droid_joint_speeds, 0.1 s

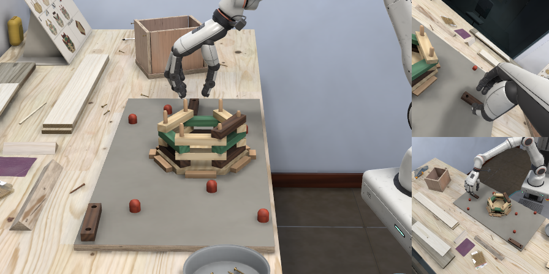R joints 54 22 92 24 51 -78, 526 -456 87, 0 1 -100, 98 -19 0, 40, tips 21 36 176, 30 97 178, 5 97 177, -17 97 172, -39 100 155. Torso joints 326. Base. Camera 829 1246 736, -18 -89 -42, -98 20 -1

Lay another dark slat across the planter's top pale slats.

[0.06, 0.22, -0.17, 0.09, 0.02, -0.20, 0.71, 0.000, 0.000, 0.000, 0.000, 0.000, 0.000, 0.000, 0.000, 0.000, 0.000, 0.000, 0.000, 0.000, 0.000, 0.000, 0.000, 0.000, 0.000, 0.00]
